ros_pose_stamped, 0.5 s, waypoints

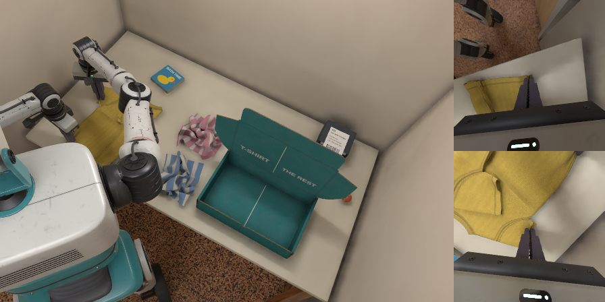R 621 -217 15, 1 0 -100, 41 91 1, 3. L 470 -70 15, 1 0 -100, 87 50 1, 2. Base. Camera -294 -218 1179, 39 -27 -88, -40 -91 11
right_pose: {position: {x: 0.6211, y: -0.2169, z: 0.0146}, orientation: {x: 0.212, y: 0.977, z: 0.003, w: 0.003}}
right_gripper: {position: 0.0033}
left_pose: {position: {x: 0.4696, y: -0.0697, z: 0.0145}, orientation: {x: 0.502, y: 0.865, z: 0.001, w: 0.003}}
left_gripper: {position: 0.0024}
base: {forward: 0.0000, left: 0.0000, turn_left: 0.000}

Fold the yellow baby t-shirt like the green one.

right_pose: {position: {x: 0.6171, y: -0.2221, z: 0.0301}, orientation: {x: 0.242, y: 0.970, z: 0.001, w: -0.001}}
right_gripper: {position: 0.0000}
left_pose: {position: {x: 0.4616, y: -0.0675, z: 0.0203}, orientation: {x: 0.501, y: 0.865, z: 0.000, w: 0.001}}
left_gripper: {position: 0.0014}
base: {forward: 0.0000, left: -0.0001, turn_left: 0.000}
